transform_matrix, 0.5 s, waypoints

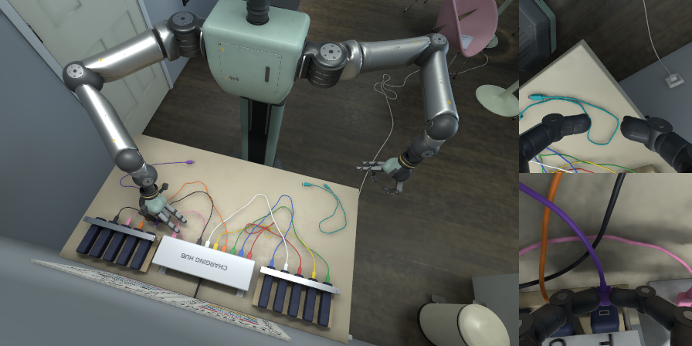R 607 -230 41, 40 6 -91, -5 100 4, 7, tips 0 -14 130, 23 101 131, 0 11 131, -23 93 137. L 257 568 137, 19 -14 -97, 63 78 1, 25, tips 0 22 129, 23 -103 129, 0 -20 131, -23 -100 131. Base. Camera 764 182 966, -46 -8 -89, -26 96 5
right matrix: -0.915 -0.051 0.400 0.607 -0.030 0.998 0.059 -0.230 -0.402 0.042 -0.915 0.041; gripper: 0.007; thumb: 0.000 -0.014 0.130; index: 0.023 0.101 0.131; middle: 0.000 0.011 0.131; ring: -0.023 0.093 0.137
left matrix: -0.754 0.627 0.194 0.257 0.610 0.779 -0.144 0.568 -0.241 0.009 -0.970 0.137; gripper: 0.025; thumb: 0.000 0.022 0.129; index: 0.023 -0.103 0.129; middle: 0.000 -0.020 0.131; ring: -0.023 -0.100 0.131
base: 0.000 0.000 0.000

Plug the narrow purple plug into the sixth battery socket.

right matrix: -0.919 -0.027 0.392 0.623 -0.017 0.999 0.030 -0.231 -0.393 0.021 -0.919 0.041; gripper: 0.000; thumb: 0.000 0.005 0.116; middle: 0.000 -0.017 0.109; ring: -0.023 0.095 0.135
left matrix: -0.755 0.627 0.193 0.257 0.610 0.779 -0.146 0.569 -0.242 0.008 -0.970 0.137; ring: -0.023 -0.103 0.128
